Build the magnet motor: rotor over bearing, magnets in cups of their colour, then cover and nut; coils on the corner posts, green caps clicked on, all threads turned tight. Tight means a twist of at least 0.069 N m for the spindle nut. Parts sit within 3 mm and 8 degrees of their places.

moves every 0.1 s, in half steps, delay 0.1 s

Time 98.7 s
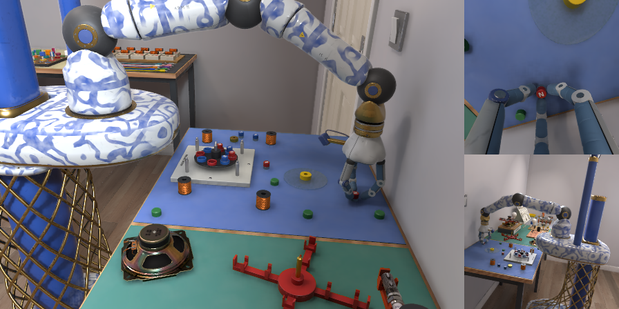C526 R575611435500600500584500554020t500482646i515509647m485508647e508514464

R500500500t500504500i495497500m505498500
Rt500506500i495497500m505497500
Rt500503498i496498498m504498498
Rt500507496i491495494m509495494
R498498500500502500500t500511494i486492491m514492491
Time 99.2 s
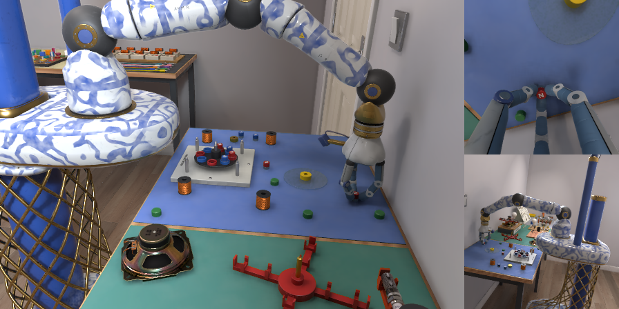C526 R575611435500600500584500554014t500484647i512507648m488507648e508514464

R482486505500508500500i486492491m514492491
R463474510500512500500t500511495
R437470518498514500500
R419472525498516502500
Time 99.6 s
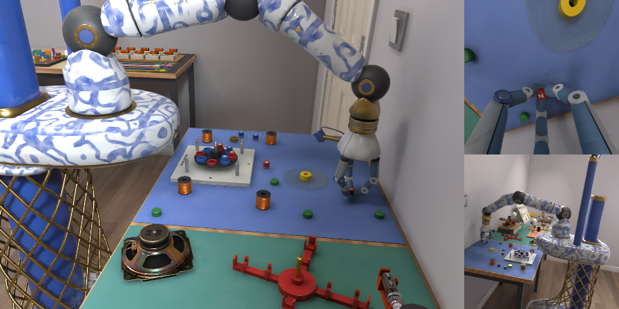C526 R569607436501600500587499549012t500485646i511507646m488506646e505504469

R412474532500516502500e463428550
R410478532500516502500e459434549
R408480532498516502500e457438541
R408480532498516502500e454440535
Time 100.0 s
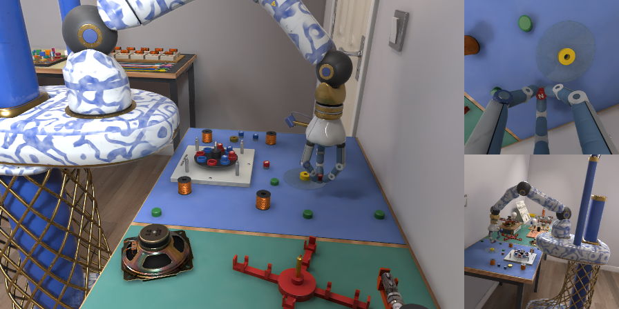C526 R549602443501600500593499538012t500485646i511507646m488506646e495488479

R410480532500516502500e454444529
R410480532500516502500e452448525
R410480530500516502500e449450523
R410480530498516502500
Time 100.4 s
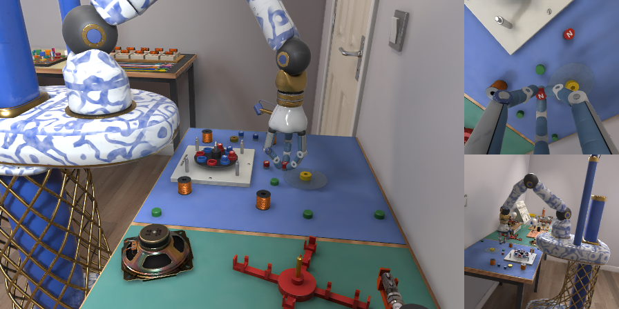C526 R529598451501600500597499526012t500485646i511507646m488506646e484475485

R412482532498516502500
R412484532500516502500
R410488532500516502500
R410494532500516502500e450466509
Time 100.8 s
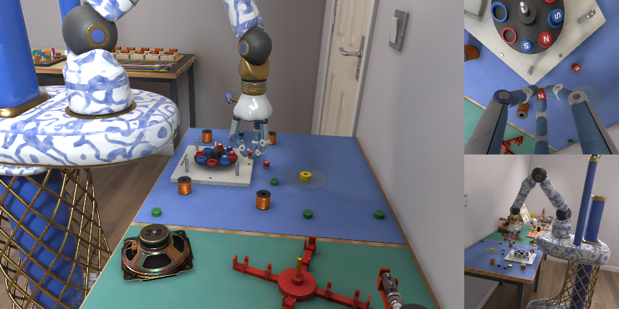C526 R509595458501600500599499514012t500485646i511507646m488506646e472465487

R418506529500516502500e466478506
R429518523500516502500e486490499
R453528513500516502500
R476532508500514502500
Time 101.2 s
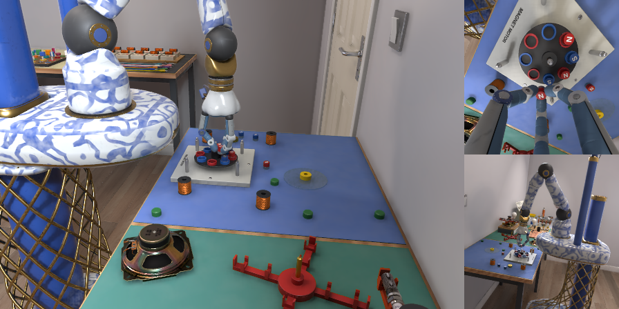C526 R492598464500600500600500502012t500485646i511507646m488506646e468462486

R490520503500508502500
R498506500
hold
hold
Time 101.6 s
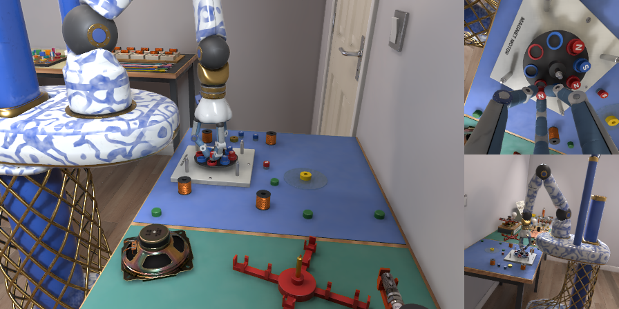C526 R490601464500600500600500496012t500485646i511507646m488506646e471463486

R498502502
R494506504
R496510502
R498512500i488492493
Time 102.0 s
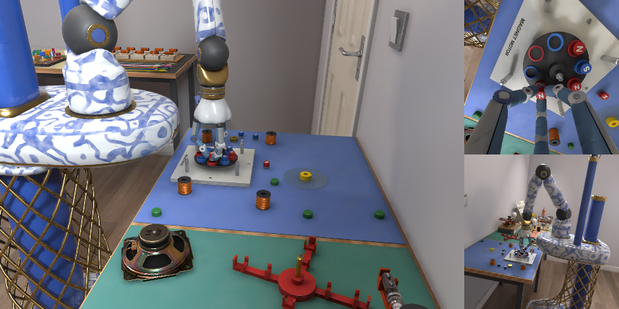C526 R489602465500600500600500496012t500485646i511507646m488506646e472464486

R500510500
R500506500
R504502500
R508500499
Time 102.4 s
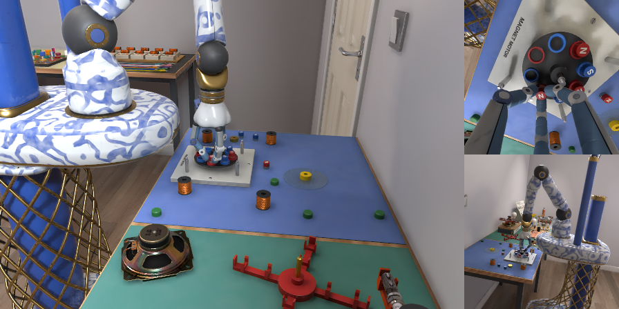C526 R490604465500600500600500496012t500485646i512507646m488506646e474465485

hold
hold
hold
Rt500505498i493496497m507496497
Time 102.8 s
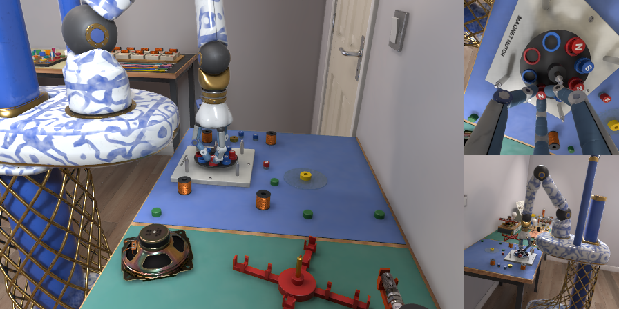C526 R491604465500600500600500497012t500485646i512507646m488506646e474465485

Rt500499500i499500500m501500500
Ri501500500m499500500
Rt500499500i501501500m499501500
Rt500498499i502501499m498501499
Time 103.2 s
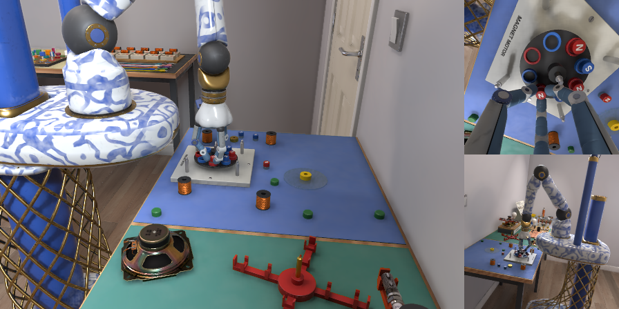C526 R491604465500600500600500497015t500483647i513508647m487507647e474465485

Rt500497499i502501499m498501499
Rt500494500i506503500m494504500
Rt500496500
hold
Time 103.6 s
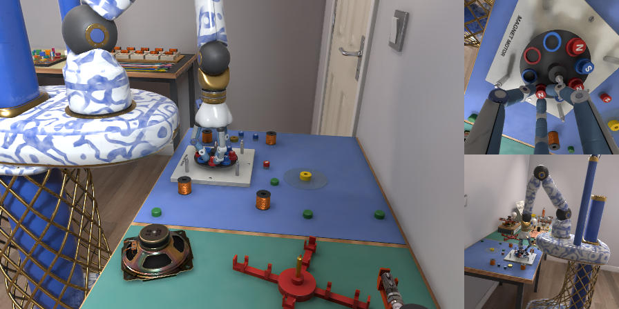C526 R491604465500600500600500497023t500479646i516509646m484509646e474465485

hold
R508490501500496500500
R520470505500486498500
R543466511500478498500
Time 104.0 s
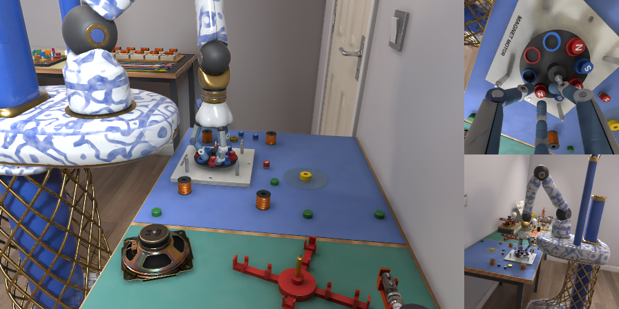C526 R492602465500600500600500499029t500478646i519511647m481511647e471464486

R571480519500478500500
R594496522500478502500
R600508524500478500500
R594518524502478498500e538548524
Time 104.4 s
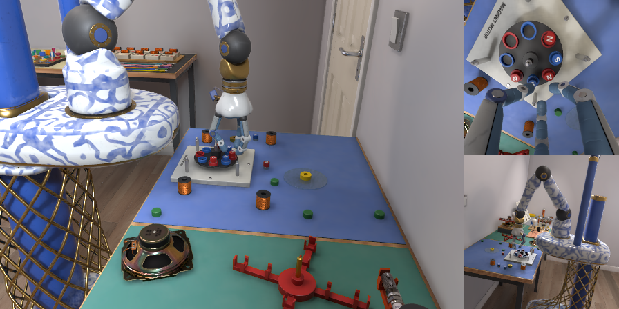C526 R508599469499600500599501517029t500478646i519511647m481511647e473469493

R582526523502478498500
R563530516500478498500
R539534508502478498500
R518528505502482498500
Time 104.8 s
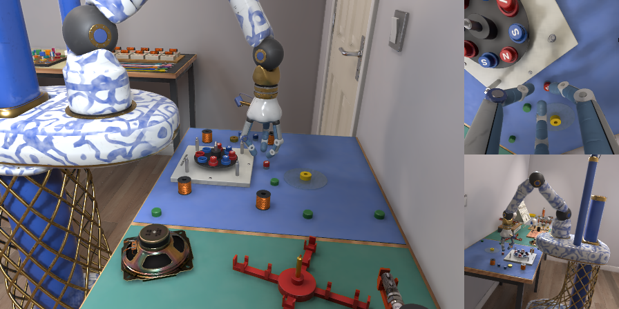C526 R524605473499600499594501533029t500478646i519511647m481511647e482479496

hold
R500502500500498500500
hold
hold
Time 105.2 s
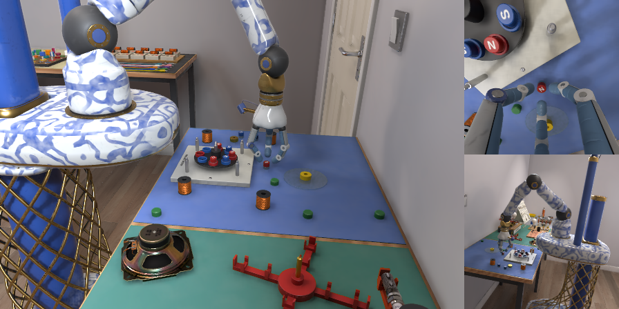C526 R526607473500600500592500539029t500478646i519511647m481511647e483480495

R498512502t500504501i495497500m505497500
R498524502
R500522500t500504500i495497500
R500512500t500506500i495497500m505497500
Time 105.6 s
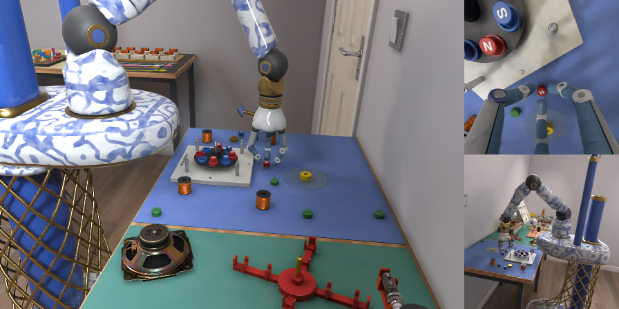C526 R526611474500600500592500539021t500481647i516509647m484509647e485483495

Rt500506500i495497500m505497500
Ri495497500m505497500
Rt500502499i497499499m502499499
Rt500506496i492496495m507496495
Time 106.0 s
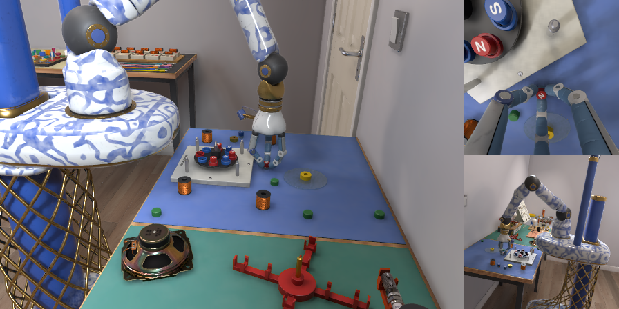C526 R526611474500600500592500539014t500485648i513507648m487508648e485483495

Rt500510494i487493492m512493492
R498496500t500512494i485491491m515491491
R490478501t500511495m514492492
R482458503
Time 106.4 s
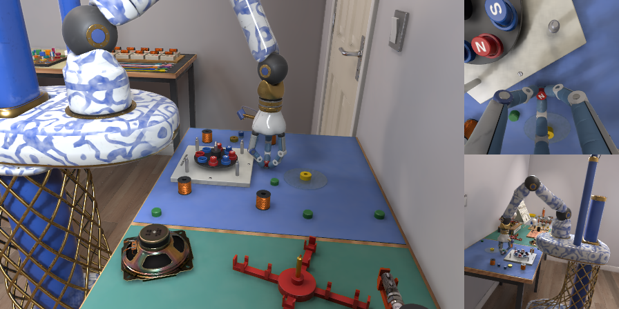C526 R525611474500600500592500539012t500486646i512507647m488507646e484481495

R468440508
R459430511e439444510
R457430511
R461438511
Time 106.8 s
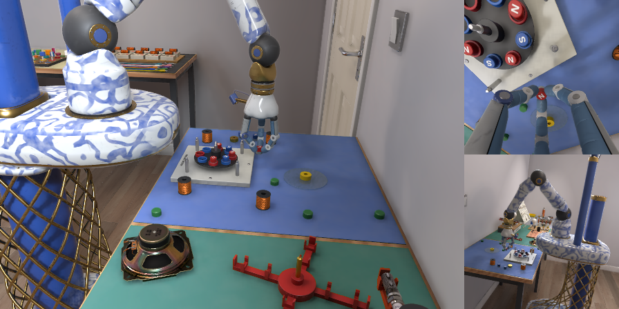C526 R518597476500600500592500539012t500486646i512507647m488507646e471469495

R468452508
R476468506
R488484503
hold
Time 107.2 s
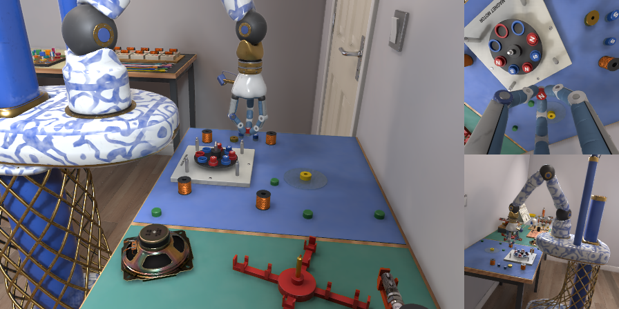C526 R511588477500600500592500539012t500486646i512507647m488507646e463463494

hold
hold
B499500500
B491498500
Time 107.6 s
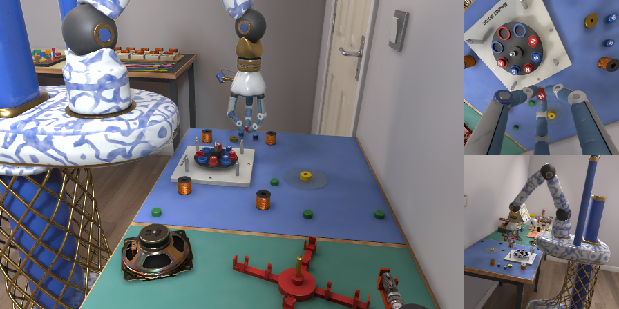C526 R511588477500600500592500539012t500486646i512507647m488507646e463463495

B476495500
R496498500500500498500 B462492500
B456490501
B459491501
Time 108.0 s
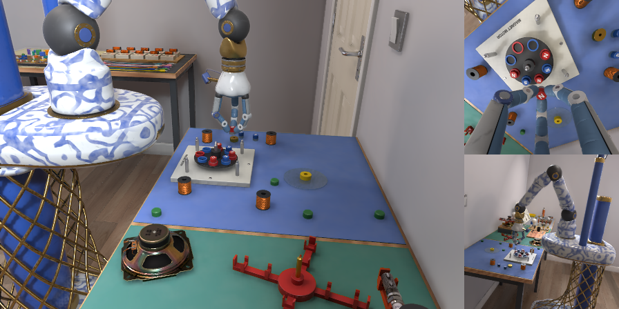C526 R496588476500600500592500539012t500486646i512507647m488507646e448463493

B470494500
B486497500
Ri486490491
hold
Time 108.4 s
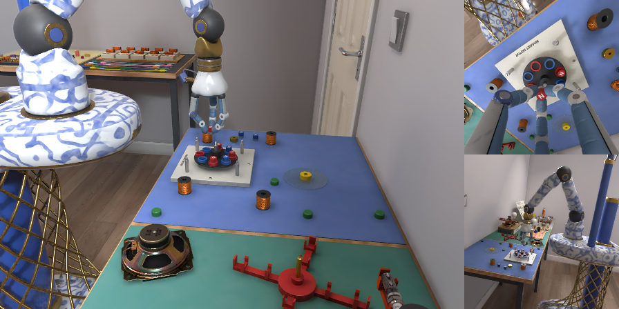C526 R488588475500600500592500539012t500486646i512507647m488507646e440463492

hold
hold
hold
hold
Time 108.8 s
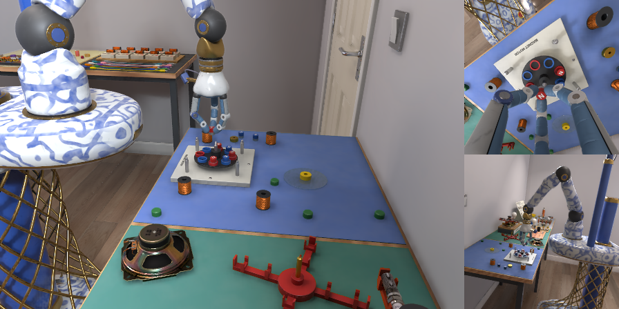C526 R488588475500600500592500539012t500486646i512507647m488507646e440463492

hold
R488514503
R476530503
R470542504
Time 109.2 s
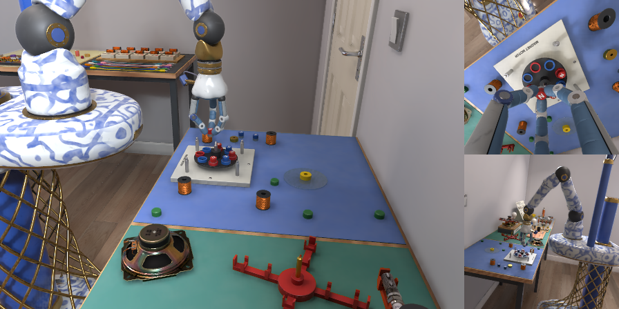C526 R486591476500600500592500539012t500486646i512507647m488507646e441464493

R470548506
R476540505
R482530503
R492516500
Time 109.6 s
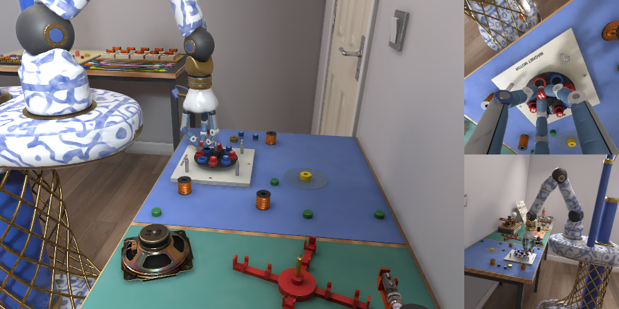C526 R481600477500600500592500539012t500486646i512506647m488507646e446466492

hold
hold
R498502500
R496506500
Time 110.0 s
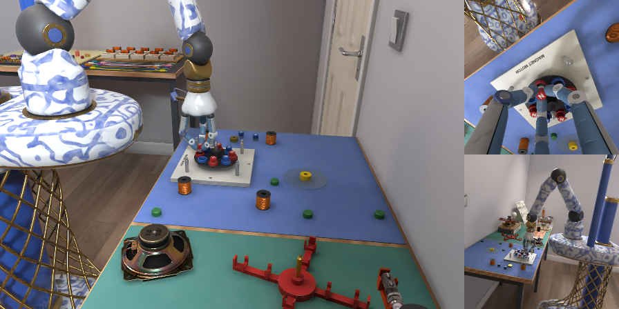C526 R480601477500600500592500539012t500486646i512506647m488507646e446467492

R496510500
R498510500
R500508500m512492493
R500508498
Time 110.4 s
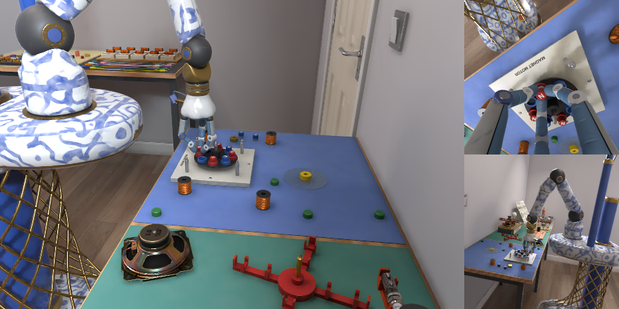C526 R480603477500600500592500539012t500486646i512506647m488507646e448468491

hold
R500500500
hold
hold
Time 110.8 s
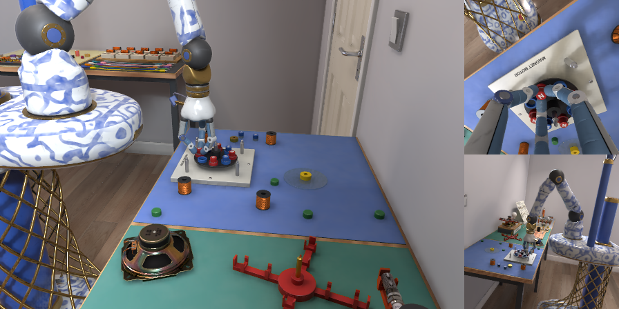C526 R480604477500600500592500539012t500486646i512506647m488507646e449468491

Rt500508496i490493494m510494495
Rt500503499i496498498m503498498
Rt500499500i501500500m499500500
Rt500499500i501501500m499501500
Rt500498500i502501500m499501500
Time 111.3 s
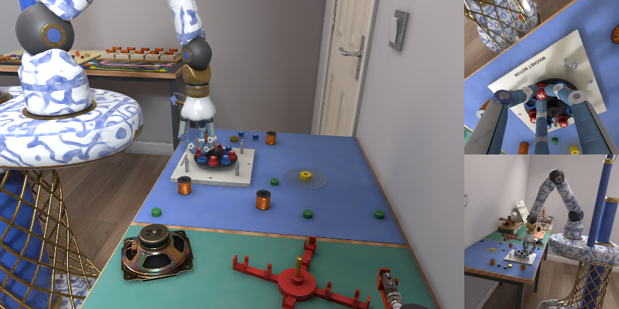C526 R480604477500600500592500539016t500484647i513507647m486508647e449468491

Rt500498500m498501500
Rt500494500i505503500m495503500
Ri506503500m495503500
hold
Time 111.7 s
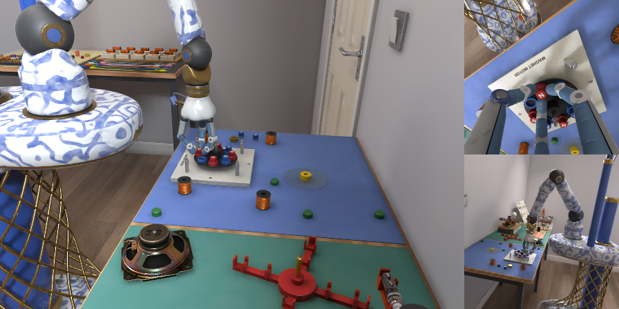C526 R480604477500600500592500539024t500479647i517510647m483510647e449468491

Ri503502500
R500496500
R502476502500502500500m499500500
R504454506500506500500e457480519
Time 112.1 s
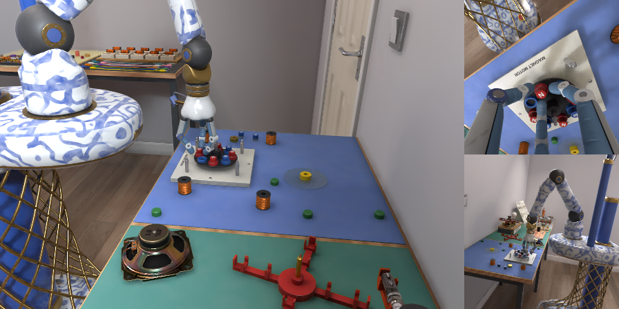C526 R480602477500600500592500538029t500478647i520511647m481511647e447467491

R513440523500506500500
R527438544500504500500
R538462562500506500500
R545492575500506500500
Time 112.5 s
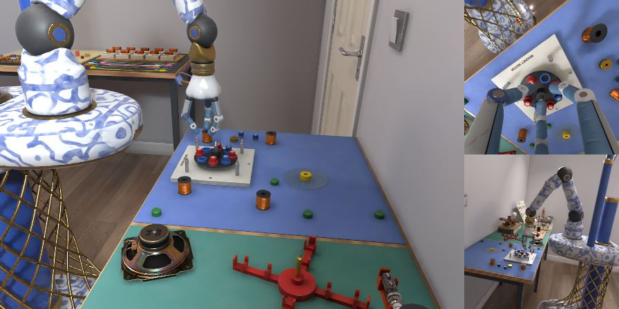C526 R485590486500600500594500534029t500477647i520511647m480511647e437464498

R545514581500506500500
R545526579500506500500
R545532575500504500500e517556547
R545536575502504500500e517558545
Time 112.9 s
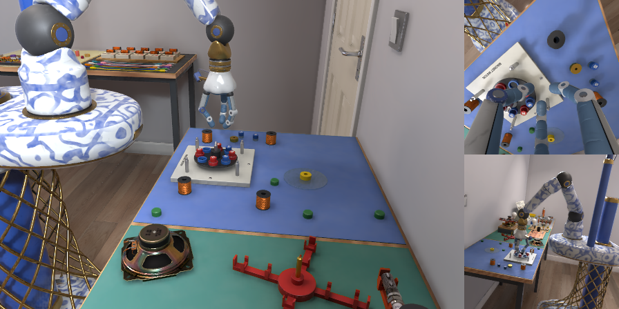C526 R495595503499600499595501530029t500478647i520511647m480511647e439475508

R543536577502506500500
R543536573502506498500
R540536568502506498500
R536532562502506500500
